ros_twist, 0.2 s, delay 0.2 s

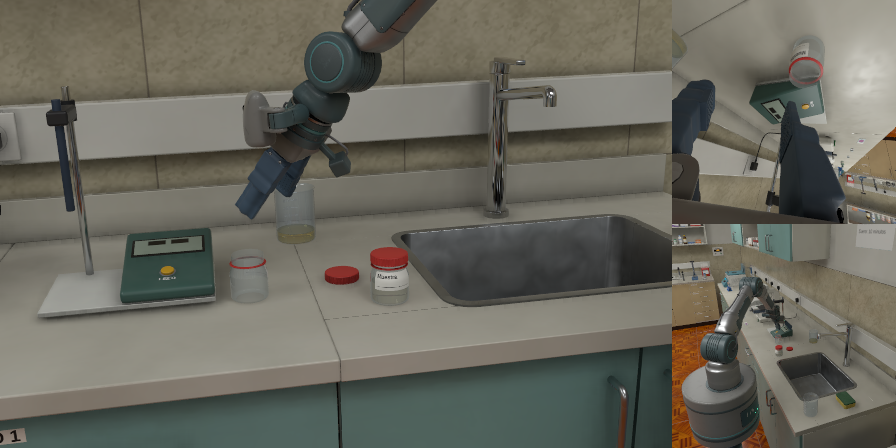R -79 814 1013, -10 60 -79, -99 -17 -1, 77. Camera -835 124 1276, 78 56 -28, 57 -82 -3

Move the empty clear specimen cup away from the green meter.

twist: {linear: {x: -0.010, y: -0.039, z: -0.017}, angular: {x: -0.04, y: -0.03, z: 0.73}}
gripper: {position: 0.077}
